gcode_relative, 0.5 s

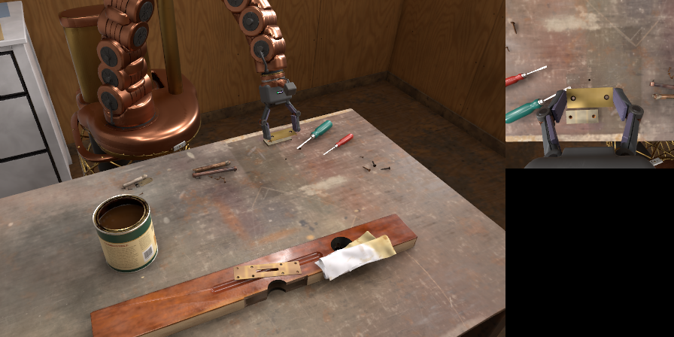R 457 333 71, 43 0 -90, 0 -100 0, 77. Camera 1262 -137 697, -70 33 -63, 43 91 1

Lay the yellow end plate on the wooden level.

G91 G1 X80.4 Y-81.3 Z9.8 A0.0 B0.0 C-0.7 S67.2
